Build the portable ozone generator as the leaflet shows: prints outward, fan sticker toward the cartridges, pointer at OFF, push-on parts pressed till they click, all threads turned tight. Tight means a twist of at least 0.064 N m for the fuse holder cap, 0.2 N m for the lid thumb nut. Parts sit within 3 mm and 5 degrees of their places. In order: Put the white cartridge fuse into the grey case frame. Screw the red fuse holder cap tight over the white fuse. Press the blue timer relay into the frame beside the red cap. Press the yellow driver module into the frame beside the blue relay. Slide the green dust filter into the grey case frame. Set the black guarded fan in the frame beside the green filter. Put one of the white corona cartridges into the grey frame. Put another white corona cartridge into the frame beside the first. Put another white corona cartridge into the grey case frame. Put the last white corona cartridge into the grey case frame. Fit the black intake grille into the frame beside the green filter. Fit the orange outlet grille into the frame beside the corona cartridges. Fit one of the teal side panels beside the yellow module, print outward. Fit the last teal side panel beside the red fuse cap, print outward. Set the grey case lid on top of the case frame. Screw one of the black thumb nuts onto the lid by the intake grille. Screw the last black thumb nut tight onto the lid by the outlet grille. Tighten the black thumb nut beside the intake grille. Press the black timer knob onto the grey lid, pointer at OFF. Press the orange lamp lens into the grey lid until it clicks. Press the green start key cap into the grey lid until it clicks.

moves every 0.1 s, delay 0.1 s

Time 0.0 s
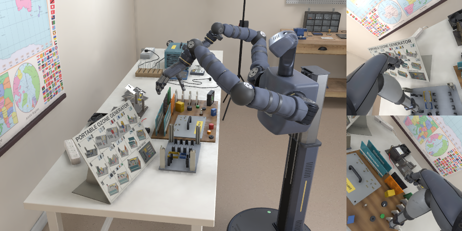C524 R539642750500600500402500478096t515488623i521606624m504606625r487607622l472604602e630616794 L501638637500600500598500522096t515512623i521394624m504394625r487393622l472396602e572623585

hold
R500498500 L500498500
R500492500e500493500 L500493500e500493500
R500485500e500485500 L500485500e500485499
R501479500e500479500 L501479500e500479500
R501474500e500477499 L501474499e500477501
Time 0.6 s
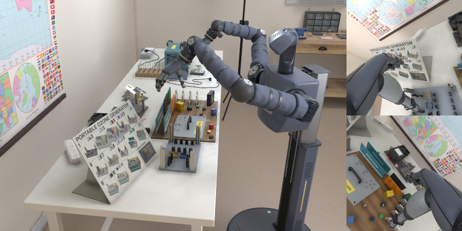C524 R539638750500600500402500478096t515488623i521606624m504606625r487607622l472604602e630613794 L500633637500600500598500522096t515512623i521394624m504394625r487393622l472396602e572620586

R500474500e499477499 L500474499e500477501
R500477500e499478500 L500476500e500477501
R500479499e500479500 L500479501e500478500
R500480499e500479500 L500480500e500479500
R500479500e500479500 L500479500e500479500
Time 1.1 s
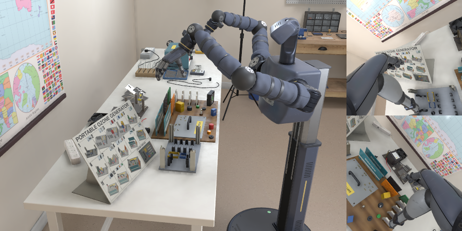C524 R539625750500600500402500478096t515488623i521606624m504606625r487607622l472604602e629601794 L500621637500600500598500522096t515512623i521394624m504394625r487393622l472396602e572607586

R500478500e500479500 L501478500e500479500
R501479500e500479500 L501479500e500479500
R501480500e501479500 L500480500e500480499
R500481500e500479500 L500481500e500480499
R500484500e500481501 L500484500e500482498
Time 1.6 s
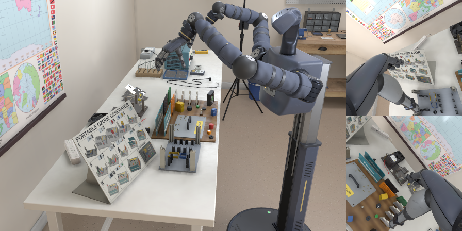C524 R539614750500600500402500478096t515488623i521606624m504606625r487607622l472604602e630589794 L501609637500600500598500522096t515512623i521394624m504394625r487393622l472396602e572596586

R500490500e500487501 L500490499e500488498
hold
hold
hold
hold
